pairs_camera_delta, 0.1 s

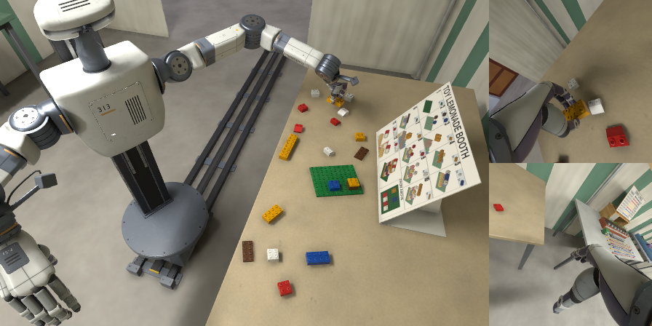R -351 232 561, 3 65 76, 64 57 -52, 96, tips 15 -12 123, 21 106 124, 4 106 125, -13 107 122, -28 104 102. L 386 -271 1235, 4 64 77, -66 59 -46, 25, tips 15 -27 124, 24 -67 125, 5 -67 125, -10 -40 59, -21 -39 53. Base. Camera 838, -3 -65 -76

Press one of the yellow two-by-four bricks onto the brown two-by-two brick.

R: position x=+0 y=+0 z=+0 | L: position x=-3 y=+20 z=-17 rotation rx=-0.3 ry=+6.4 rz=+7.7 grip=-14 thumb thumb_x=+3 thumb_y=-33 thumb_z=-13 index index_x=-2 index_y=+16 index_z=-5 middle middle_x=+0 middle_y=+17 middle_z=-7 ring ring_x=+0 ring_y=+0 ring_z=-1 little little_x=+0 little_y=-1 little_z=-1 | base forward=+0 left=+0 turn_left=+0.0
